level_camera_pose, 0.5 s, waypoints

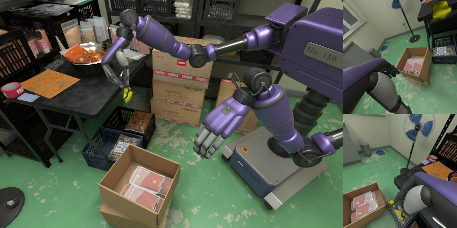R -248 562 851, 33 89 -31, -92 23 -30, 0, tips 26 71 218, 38 92 221, 7 88 219, -22 88 212, -48 92 191. L 230 676 565, 10 99 6, 86 -12 50, 168, tips 26 19 216, 37 -182 218, 7 -183 219, -22 -184 213, -49 -181 180. Camera 1402, 2 68 74, 100 -3 0
R438641463533589469408523470000t500500500i500500500m500500500r500500500l500500500 L557669391510599506586488550168t500500500i500500500m500500500r500500500l500500500

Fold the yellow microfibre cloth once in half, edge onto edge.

R427650456521593472405513471000t501513495i499489496m500497498
